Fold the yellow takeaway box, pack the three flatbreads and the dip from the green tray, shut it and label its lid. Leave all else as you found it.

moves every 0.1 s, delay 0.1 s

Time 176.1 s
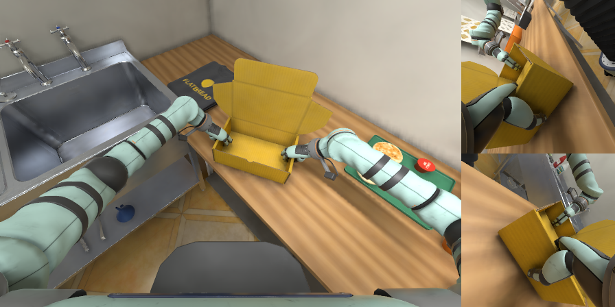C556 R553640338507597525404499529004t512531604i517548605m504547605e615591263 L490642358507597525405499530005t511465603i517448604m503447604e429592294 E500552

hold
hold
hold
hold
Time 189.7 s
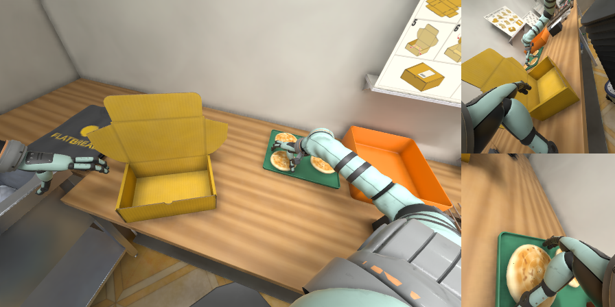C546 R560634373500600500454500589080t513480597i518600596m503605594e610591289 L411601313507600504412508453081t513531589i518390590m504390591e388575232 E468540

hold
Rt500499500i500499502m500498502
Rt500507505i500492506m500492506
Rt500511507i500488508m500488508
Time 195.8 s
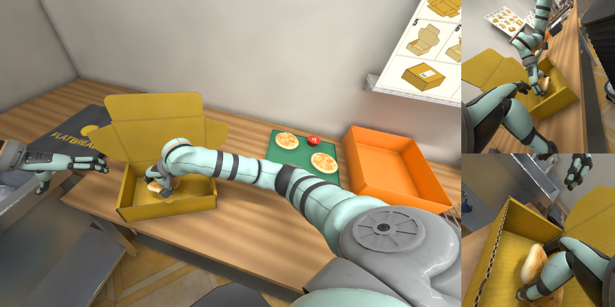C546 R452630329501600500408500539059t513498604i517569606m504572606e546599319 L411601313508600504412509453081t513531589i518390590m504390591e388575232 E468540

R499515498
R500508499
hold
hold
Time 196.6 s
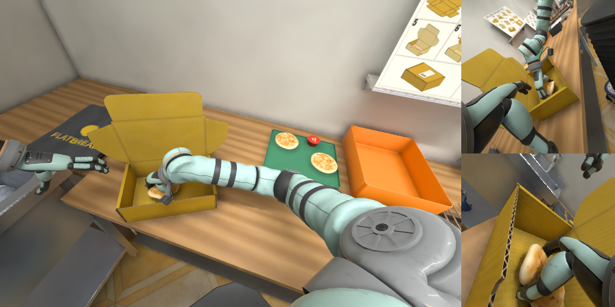C546 R451634329500600501408499538059t513498604i517568606m504571606e546601317 L411601313508600504412509453081t513531589i518390590m504390591e388575232 E468540

hold
R500499499
Rt500502500i501501499m500500499
R501500499t500492499i501514498m500513498
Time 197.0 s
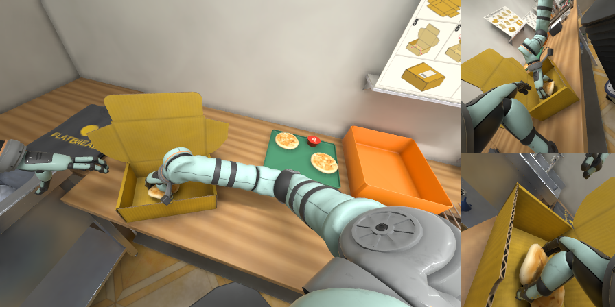C546 R451634329500600501408499538059t513498604i517569606m504571606e546601317 L411601313508600504412509453081t513531589i518390590m504390591e388575232 E468540

Rt499480493i500530492m500527493
Rt501477490i500533489m500530491
Rt500480486i500529485m500523490
Rt498487489i500515491m500517490
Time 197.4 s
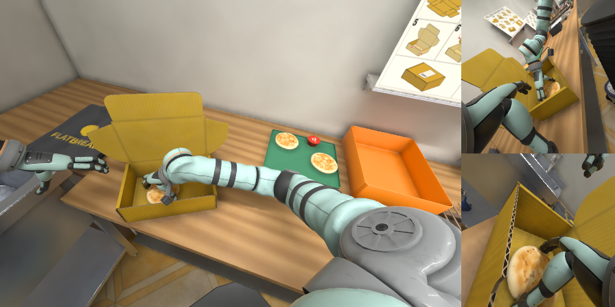C546 R451635329500600501408499538080t514475596i518602596m503601597e547601317 L411601313508600504412509453081t513531589i518390590m504390591e388575232 E468540

Rt499495495i500506496m500507495
Rt499500500m500502498
Ri500499501m500499501
Rt500501501m500499501
R500497499
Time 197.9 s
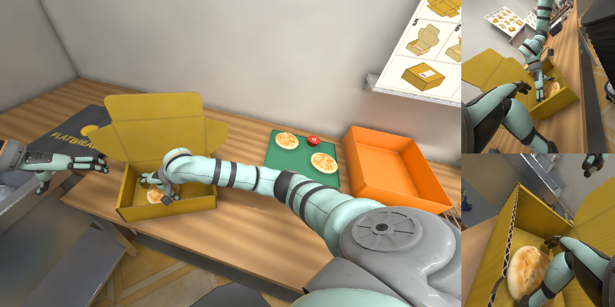C546 R451634329500600501408499538080t512471591i518608592m503608593e546601317 L411601313508600504412509453081t513531589i518390590m504390591e388575232 E468540

R501495499
R501491499
R502482499
R504472499
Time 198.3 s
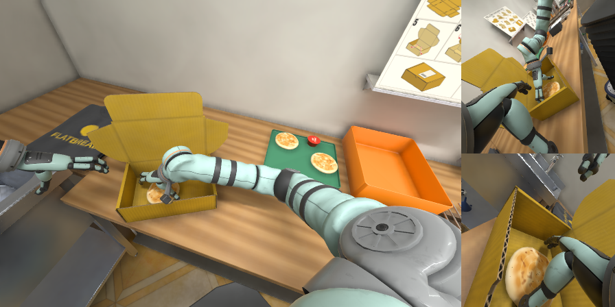C546 R452630329500600501408499538080t513471591i518607592m503608593e546599318 L411601313508600504412509453081t513531589i518390590m504390591e388575232 E468540

R508462499
R513456500
R522458502
R533464505
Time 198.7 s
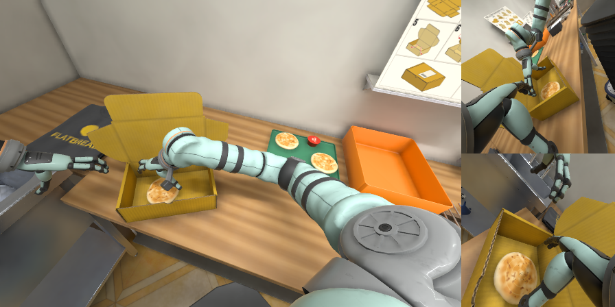C546 R457614330499600501408499539080t513471591i518607592m503608593e550592324 L411601313508600504412509453081t513531589i518390590m504390591e388575232 E468540

R546474508
R556483510499501499500
R562490512499506499500
R564494514499511499500e560487486
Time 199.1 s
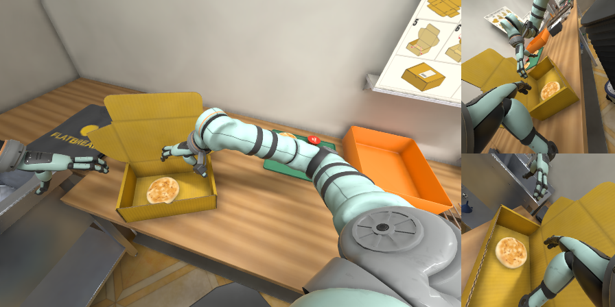C546 R480606334499600501409499542080t513471591i518607592m503608593e572584325 L411601313508600504412509453081t513531589i518390590m504390591e388575232 E468540

R564496514499516499500e558486480
R564498514500520499500e557481476
R565499514500521499500e555476472
R565500515500521499500e550474468
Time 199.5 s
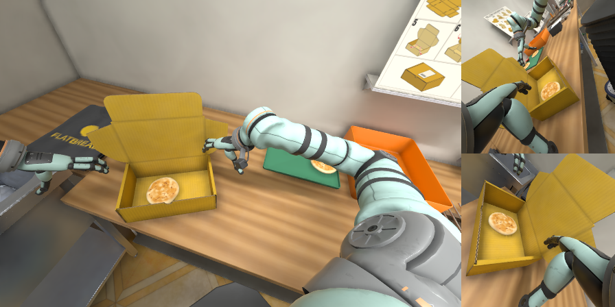C546 R507605341499600500424499565080t513471591i518607592m503608593e597576314 L411601313508600504412509453081t513531589i518390590m504390591e388575232 E468540

R564500516500520499500e545475465
R563500517500518499500e538480463
R563501518500515499500e532489461
R564501519500513499500e524499462
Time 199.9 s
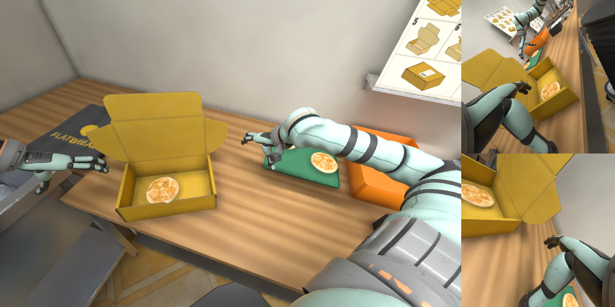C546 R534605349499600500443499582080t513471591i518607592m503608593e615568298 L411601313508600504412509453081t513531589i518390590m504390591e388575232 E468540

R564502519500512499500e517507465
R564502520500512499500
R563502520501512498500
R563502519501513498500
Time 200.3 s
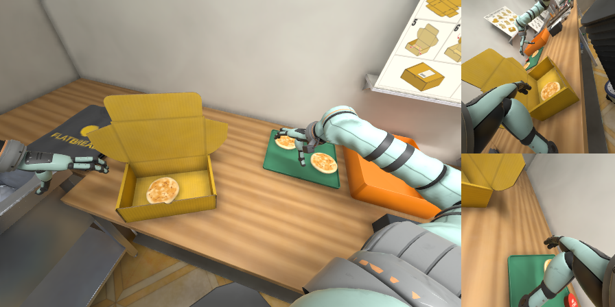C546 R561607359499600500459499591080t513471591i518607592m503608593e621572284 L411601313508600504412508453081t513531589i518390590m504390591e387575232 E468540

R563503519500513499500
R562507519500512499500e501509489
R559513518500511499500e498514493
R553519515501510499500e497513497
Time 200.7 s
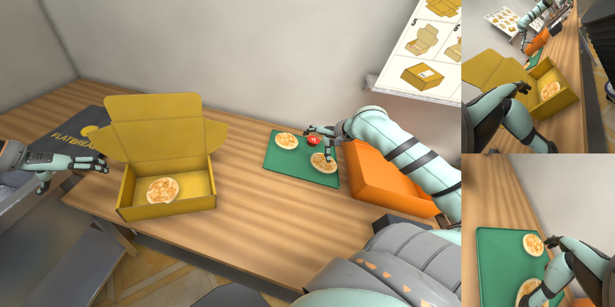C546 R588610368499600500475500597080t513471591i518607592m503608593e622575278 L411601313507600504412508453081t513531589i518390590m504390591e387575232 E468540

R542525511501508498500e496513498
R528523507500506498500e495513500
R514512503e497507501
hold
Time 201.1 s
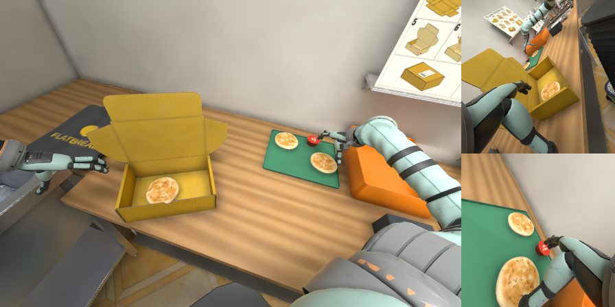C546 R600619372500600500483500599080t513471591i518607592m503608593e621580278 L411601313507600504412508453081t513531589i518390590m504390591e387575232 E468540

hold
R503510498501500500500
R505523498
R504525499
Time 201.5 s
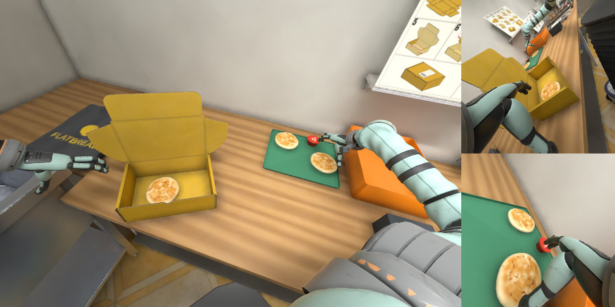C546 R602624372500600500483500599080t513471591i518607592m503608593e620582277 L411601313507600504412508453081t513531589i518390590m504390591e387575232 E468540

R503523499
R501518498
R500514498
R500507499
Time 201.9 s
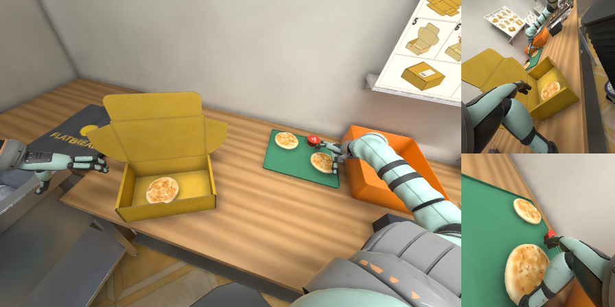C546 R602633372500600500483500599080t513471591i518607592m503608593e618587276 L411601313507600504412508453081t513531589i518390590m504390591e387575232 E468540

hold
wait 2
Rt500505504i500494504m500494504
Rt500510507i500488508m500489508
Rt500511508i500488509m500488509
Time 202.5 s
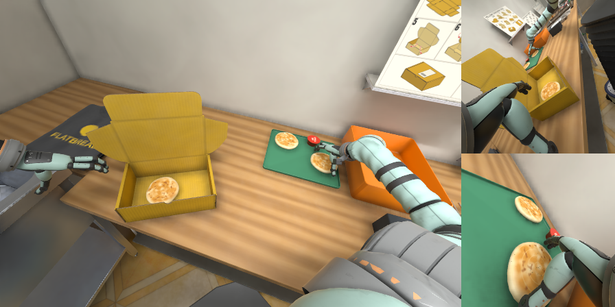C546 R602634372500600500483500599080t512473593i518605594m503605595e618587276 L411601313507600504412508453081t513531589i518390590m504390591e387575232 E468540

Ri500489508m500488508
Rt500506503i500489506m500489505
Rt500504502i500491504m500493503
R500499498t500506503m500494502
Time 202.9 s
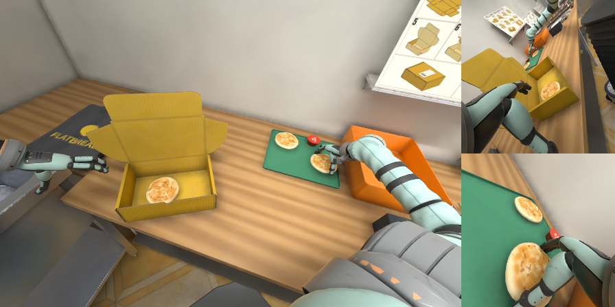C546 R602634372500600501483499599080t512482599i518593602m504594604e618587276 L411601313507600504412508453081t513531589i518390590m504390591e388575232 E468540

Rt500508504
Rt500509502i500490503m500494501
Rt501527504i500476505m500485502
Rt501539502i499467504m500480501
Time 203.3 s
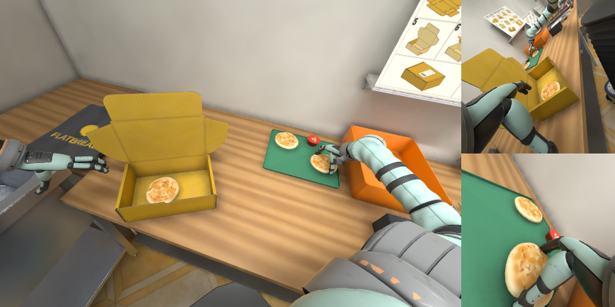C546 R602634372500600501483499599080t512487602i517589604m504591604e618587276 L411601313507600504412508453081t513531589i518390590m504390591e387575232 E468540

Rt501538501i500469502m500481501
Rt501523500i500479500m500489500
Rt501512500i500485496m500489498
Rt500506498i500485495m500485498
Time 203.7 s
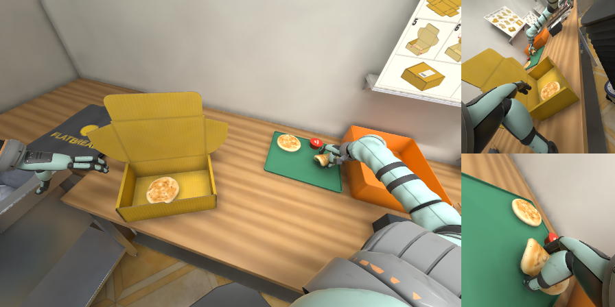C546 R602633372500600501483499599036t513520605i517565607m504572606e618587276 L411601313507600504412508453081t513531589i518390590m504390591e388575232 E468540

Rt500502498i500488496
Rt499497499i500495499m499490500
Rt499492500i501501501m499496501
Rt499493501
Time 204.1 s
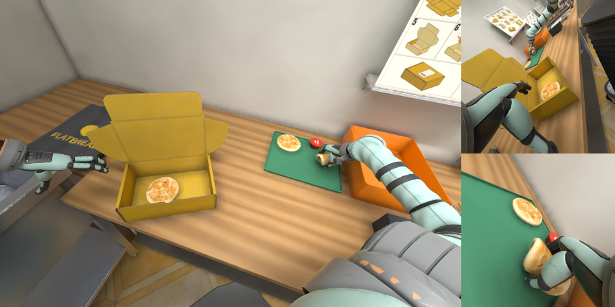C546 R602634372500600500483500599025t514520604i517555604m504559605e618587276 L411601313507600504412508453081t513531589i518390590m504390591e387575232 E468540

Rt499496501i500500501
Rm500498500
hold
Ri500498500
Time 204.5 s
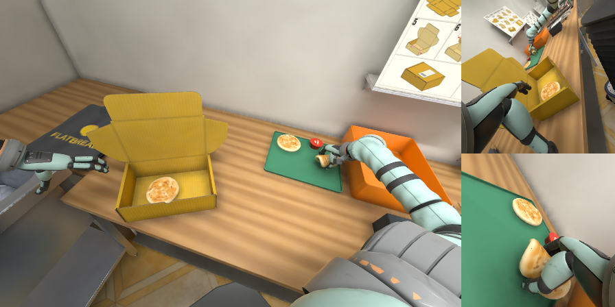C546 R602634372500600501483499599033t513512605i517557606m503559606e618587277 L411601313507600504412508453081t513531589i518390590m504390591e388575232 E468540

R500497499
R499487498
R497474498500499500500
R491464496500497500500
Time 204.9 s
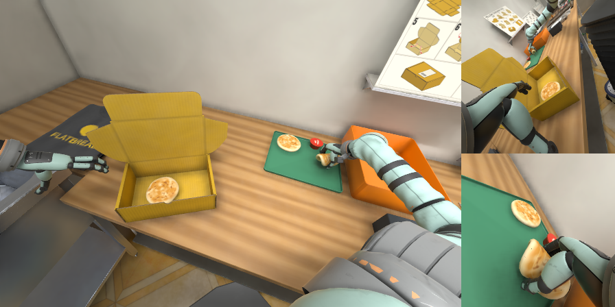C546 R602629371500600500483500598033t513511605i518556606m503559606e619584276 L411601313507600504412508453081t513531589i518390590m504390591e387575232 E468540

R485458494500495500500
R479456492500492500500e507480503
R473456490500490500500e506480504
R465463488500489500500e504482506
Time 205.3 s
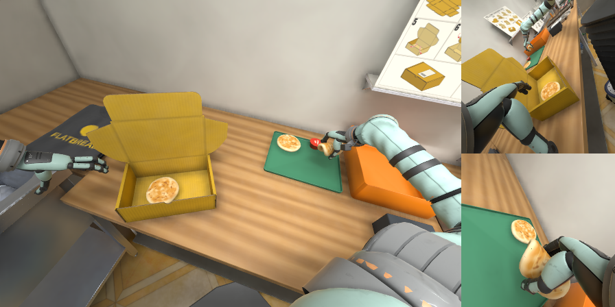C546 R593611369500600501472499596033t513511605i518556606m503559606e623576277 L411601313507600504412508453081t513531589i518390590m504390591e387575232 E468540

R457472485500488500500
R448483483500487501500
R442492481499486501500
R439495479499486500500
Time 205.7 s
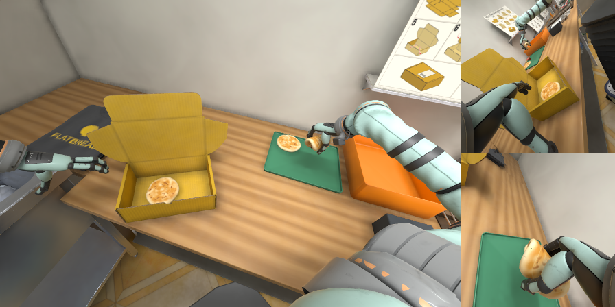C546 R572604362501600501454500589033t513511605i518556606m503559606e623570281 L411601313507600504412508453081t513531589i518390590m504390591e387575232 E468540

R439496479500486501500e493492522
R438496479500485501500e490495526
R438495479500485501500
R439495479500486501500
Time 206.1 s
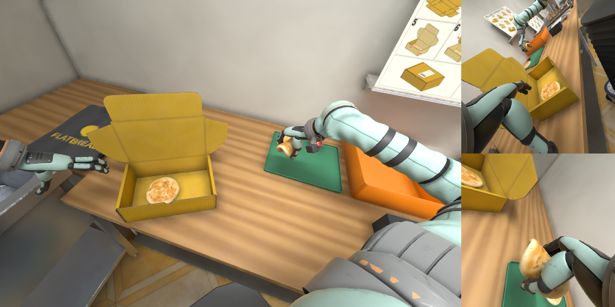C546 R545603353501600501437500577033t513511605i518556606m503559606e619566291 L411601313507600504412508453081t513531589i518390590m504390591e388575232 E468540

R439496480500486501500
R438496481499486501500e472498542
R438496482499487501500e466513542
R437496484500488502500e457524541
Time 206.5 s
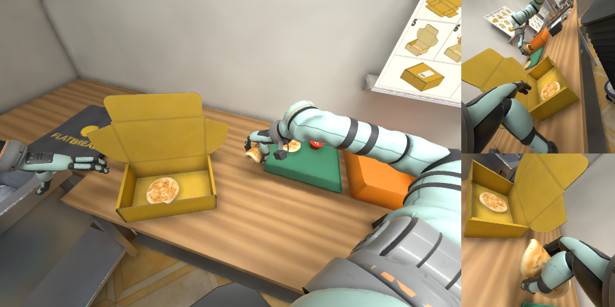C546 R519602344501600500423501563033t513511605i518556606m503559606e607564309 L411601313507600504412508453081t513531589i518390590m504390591e388575232 E468540

R437497485500489502500e451529538
R437497485500489501500e444528535
R436497485500489501500e439525530
R436498485501489501500e437521524
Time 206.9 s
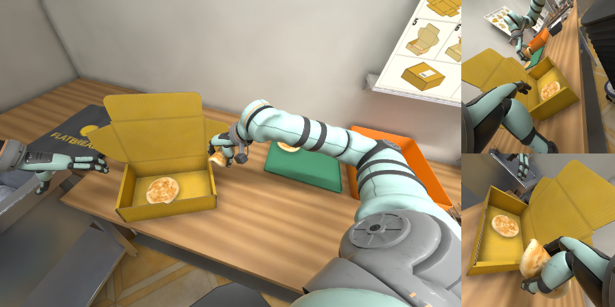C546 R492602338501600500413501550033t513511605i518556606m503559606e584576323 L411601313507600504412508453081t513531589i518390590m504390591e388575232 E468540

R438499486501490501500e438517518
R443506487500492501500
R449513488500494501500
R456522489
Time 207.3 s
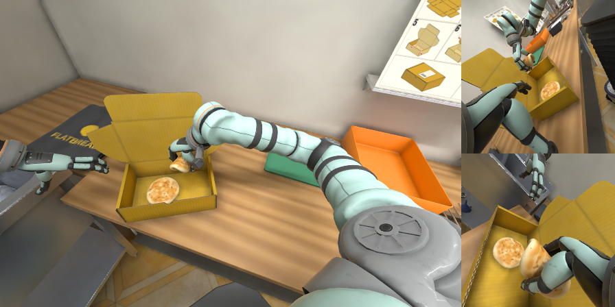C546 R468606333501600500408501539033t513511605i518556606m503559606e560582328 L411601313507600504412508453081t513531589i518390590m504390591e388575232 E468540

R462529490
R470531492501499501500
R477531494
R485529496
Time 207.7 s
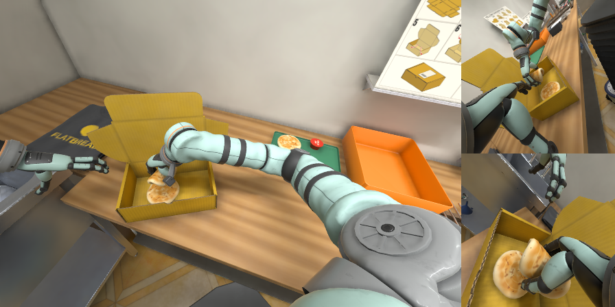C546 R454620330501600500408501538033t513511605i518556606m503559606e548591325 L411601313507600504412508453081t513531589i518390590m504390591e388575232 E468540

R491527497
R496522498
R499516499
R500508499
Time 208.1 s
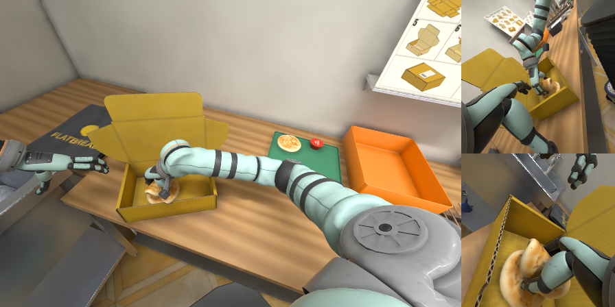C546 R451630329501600500408500538033t513511605i518556606m503559606e546596321 L411601313508600504412509453081t513531589i518390590m504390591e388575232 E468540

hold
hold
hold
R500499499
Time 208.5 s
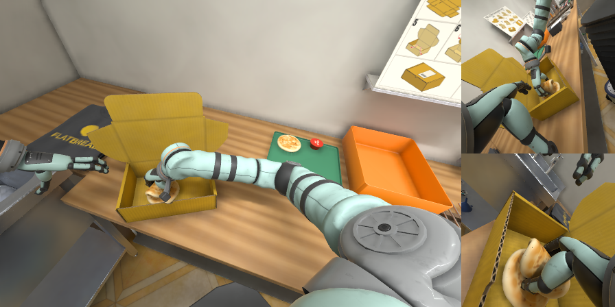C546 R451631329500600500407500538033t513511605i518556606m503558606e546596321 L411601313508600504412509453081t513531589i518390590m504390591e388575232 E468540

hold
hold
hold
hold
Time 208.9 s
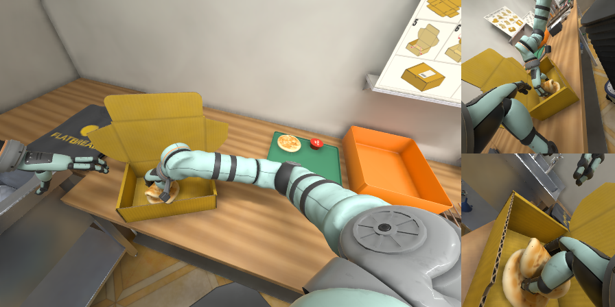C546 R451631329500600500407500538033t513511605i518556606m503558605e546596321 L411601313508600504412509453081t513531589i518390590m504390591e388575232 E468540

hold
hold
hold
hold
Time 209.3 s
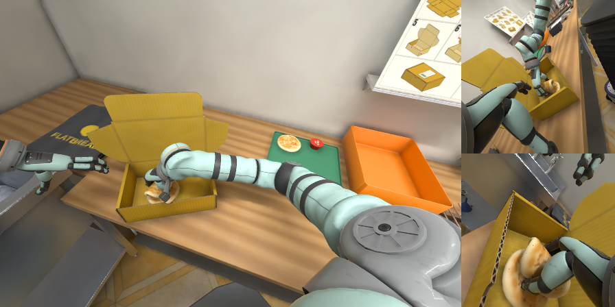C546 R451631329500600500407500538033t513511605i518556606m503558605e546596321 L411601313508600504412509453081t513531589i518390590m504390591e388575232 E468540

hold
hold
hold
Rt500494500i500510500m500510500
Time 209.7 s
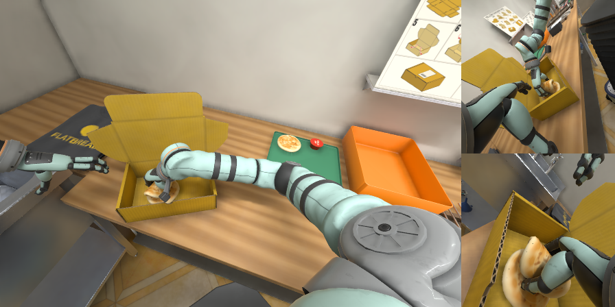C546 R451631329500600500407500538033t513511605i518556606m503558605e546596321 L411601313508600504412509453081t513531589i518390590m504390591e388575232 E468540

R501498499t500475497i500533496m500532497
Rt500464489i500547488m500546490
Rt498468488i500539487m500538489
Rt497476483i500527485m501525488
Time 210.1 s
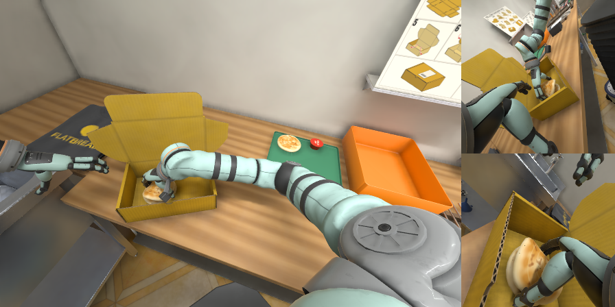C546 R451631329500600500407500538080t512480598i518598598m503599599e546596321 L411601313508600504412509453081t513531589i518390590m504390591e388575232 E468540

Rt500489491i500511493m500510493
Rt502497497i500504498m500504497
Rt502501501i500499501
Rt501502502m500499501
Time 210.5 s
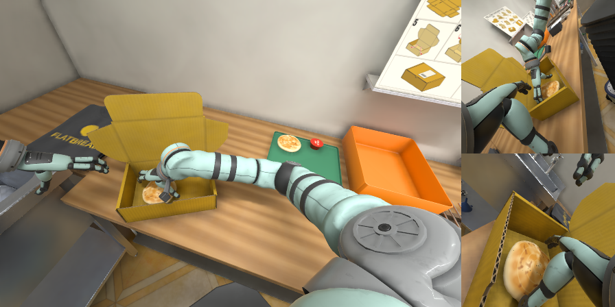C546 R451631329500600500407500538080t512470591i518608591m503608593e546596321 L411601313508600504412509453081t513531589i518390590m504390591e388575232 E468540

Ri500499501
R501496500
R501493499
R502486499
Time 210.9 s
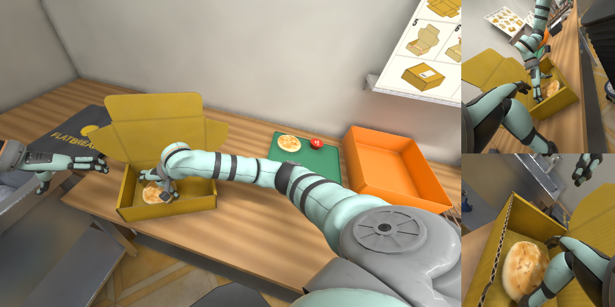C546 R451629329500600500407500538080t513471592i518607592m503607594e546596321 L411601313508600504412509453081t513531589i518390590m504390591e388575232 E468540

R503477499
R508466500
R515460500
R525462502
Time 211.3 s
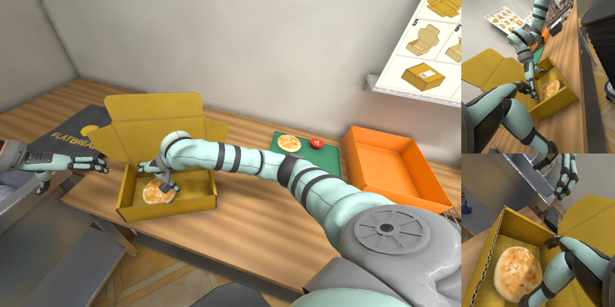C546 R455616329500600501408500538080t513471592i518607592m503607594e549590325 L411601313508600504412509453081t513531589i518390590m504390591e388575232 E468540

R536467505
R549476509499501500500e544486503
R559485511e555488496
R563491513500504500500e561486490
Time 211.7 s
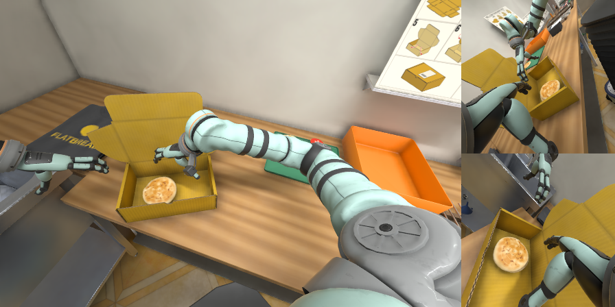C546 R475606333499600500408499539080t513471592i518607592m503607594e568583327 L411601313508600504412509453081t513531589i518390590m504390591e388575232 E468540

R564494514500507499500e562482484
R565497514499509499500e561479478
R565499514499512499500e558476472
R563500515500513499500e553473469
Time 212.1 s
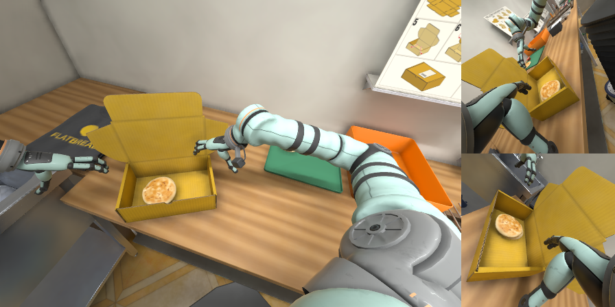C546 R502605340499600500414499551080t513471592i518607592m503607594e595574317 L411601313508600504412509453081t513531589i518390590m504390591e388575232 E468540

R562499518500512499500e546470467
R559500524500511499500e536474469
R555500531500510499500e526480474
R551501539500509499500e516490482
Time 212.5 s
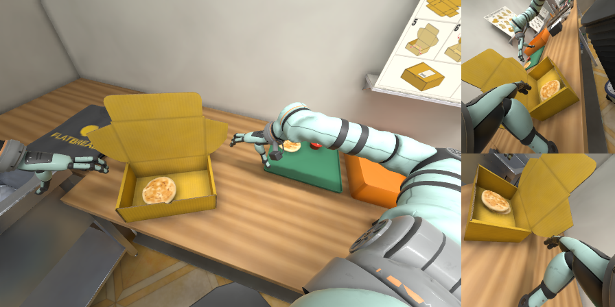C546 R527605351499600500423499564080t513471592i518607592m503607594e612563304 L411601313508600504412509453081t513531589i518390590m504390591e387575232 E468540

R548502544500509499500e507500490
R547502546500508499500
R547502546501508499500
R547502546501508499500
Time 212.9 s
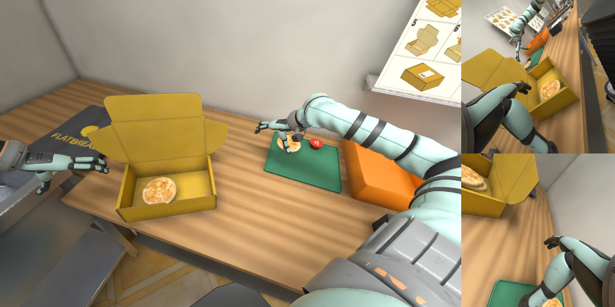C546 R547607372499600499432500573080t513471592i518607592m503607594e613564301 L411601313508600504412508453081t513531589i518390590m504390591e388575232 E468540

R546504545501508499500
R544510543501508499500
R541517540501507499500
R533522532501506499500
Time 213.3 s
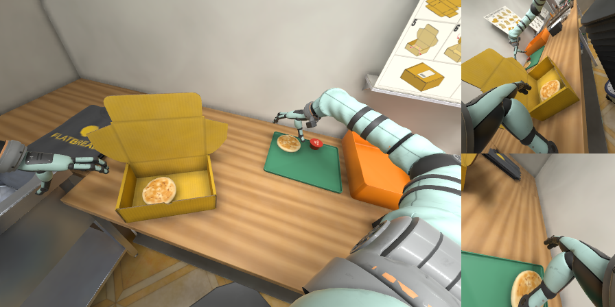C546 R565612391499600499440500580080t513471592i518607592m503607594e609569306 L411601313507600504412508453081t513531589i518390590m504390591e388575232 E468540

R524526523501505499500
R514518512
R505506503
hold
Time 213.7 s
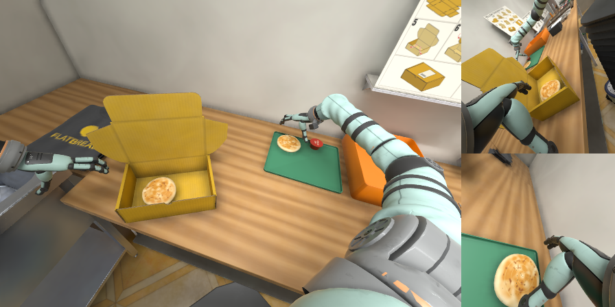C546 R572619398499600499443500582080t513471592i518607592m503607594e604574309 L411601313507600504412508453081t513531589i518390590m504390591e387575232 E468540

hold
R499511500
R499523501
R499525501
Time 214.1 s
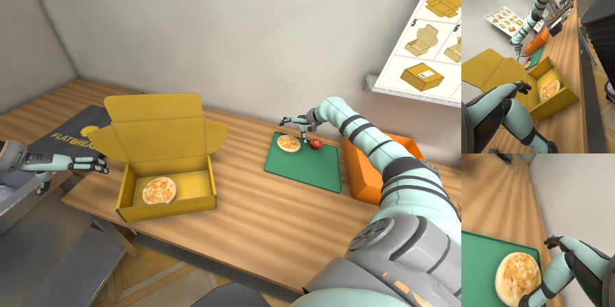C546 R572625398500600500443500582080t513471592i518607592m503607594e603577309 L411601313507600504412508453081t513531589i518390590m504390591e388575232 E468540

R499522500
R499518499
R500514498
R500506498
